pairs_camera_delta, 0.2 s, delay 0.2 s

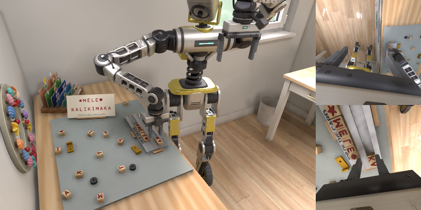R -11 137 1073, -1 84 54, 93 -20 32, 38. L 274 -171 803, 0 84 54, -99 8 -13, 110. Base. Camera 766, 0 -84 -54

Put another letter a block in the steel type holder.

R: position x=-77 y=-10 z=+6 rotation rx=+1.6 ry=+25.4 rz=+16.5 grip=+3 | L: position x=+0 y=+0 z=+0 | base forward=+0 left=+0 turn_left=+0.0
